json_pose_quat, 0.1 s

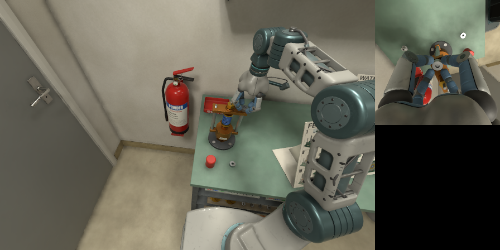R 539 4 1070, 0 0 -100, -41 91 0, 30, tips 0 -25 156, 24 0 157, 0 24 157, -24 0 157. Base. Camera 15 173 1558, 62 8 -78, 13 -99 0
{"arm": {"position": [0.539, 0.004, 1.070], "rotation": [0.002, -0.209, 0.978, 0.000], "gripper": 0.030, "thumb": [0.000, -0.025, 0.156], "index": [0.024, 0.000, 0.157], "middle": [0.000, 0.024, 0.157], "ring": [-0.024, 0.000, 0.157]}, "base": [0.000, 0.000, 0.000]}

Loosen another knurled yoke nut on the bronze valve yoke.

{"arm": {"rotation": [-0.001, 0.051, 0.999, 0.000], "gripper": 0.032, "index": [0.026, 0.000, 0.157], "middle": [0.000, 0.026, 0.157], "ring": [-0.025, 0.000, 0.157]}}
